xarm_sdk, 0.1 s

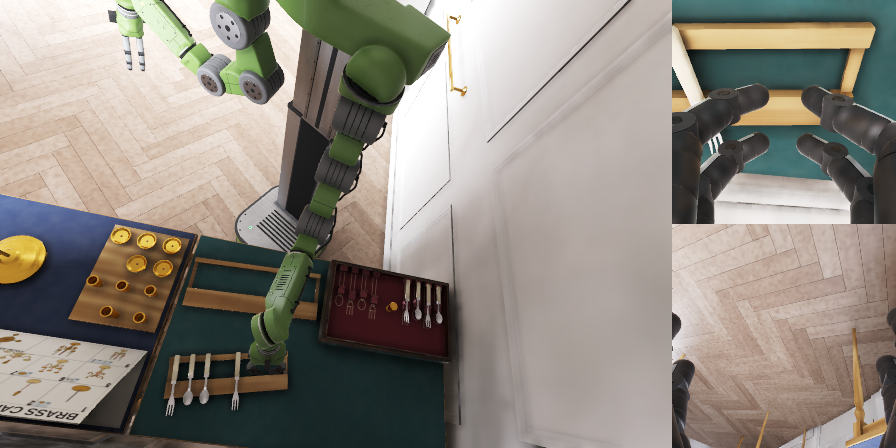R 188 -619 260, 8 -30 -95, 49 84 -23, 126, tips 18 -74 147, 18 74 147, -18 74 147, -18 -74 147. L 586 417 72, 22 21 -95, -66 75 1, 20, tips 18 18 147, 18 -18 147, -18 -18 147, -18 17 147. Base. Camera 618 411 1100, -46 -12 -88, -63 75 22
right.set_servo_cartesian([188.1, -619.5, 260.1, -166.6, 12.3, 153.0])
right.set_gripper_position(850)
right.move_thumb(18.4, -73.8, 146.7)
right.move_index(18.4, 73.7, 146.7)
right.move_middle(-18.4, 73.7, 146.7)
right.move_ring(-18.4, -73.7, 146.7)
left.set_servo_cartesian([585.8, 417.3, 72.5, 179.5, 17.6, -138.5])
left.set_gripper_position(134)
left.move_thumb(18.4, 18.2, 146.7)
left.move_index(18.4, -17.7, 146.8)
left.move_middle(-18.4, -17.8, 146.8)
left.move_ring(-18.4, 17.2, 146.8)
base.move(0.0, 0.0, 0.0)

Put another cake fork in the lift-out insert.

right.set_servo_cartesian([188.2, -619.3, 260.1, -166.6, 12.2, 153.0])
left.set_servo_cartesian([632.4, 394.7, 60.7, 180.4, 18.6, -137.8])
left.set_gripper_position(133)
left.move_thumb(18.4, 18.1, 146.7)
left.move_index(18.4, -17.6, 146.8)
left.move_middle(-18.4, -18.0, 146.9)
left.move_ring(-18.4, 17.5, 146.9)
base.move(0.1, 0.1, 0.0)
